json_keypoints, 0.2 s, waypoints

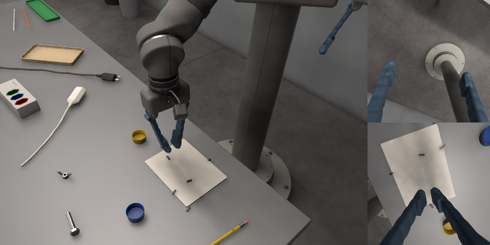R 580 -270 66, 8 7 -99, 65 -76 0, 10. L 416 130 248, 0 0 -100, -39 -92 0, 124. Camera 1062 -161 596, -72 -11 -68, -16 99 0
{"right": {"points": [570.9, -277.8, 185.0, 570.5, -258.3, 65.6, 589.9, -281.2, 65.6]}, "left": {"points": [415.8, 130.2, 367.7, 387.8, 63.7, 247.8, 443.6, 196.5, 247.6]}}

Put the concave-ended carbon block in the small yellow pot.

{"right": {"points": [574.4, -279.4, 169.0, 573.8, -259.8, 49.6, 593.2, -282.8, 49.6]}, "left": {"points": [415.7, 130.2, 367.7, 387.7, 63.6, 247.8, 443.6, 196.4, 247.6]}}
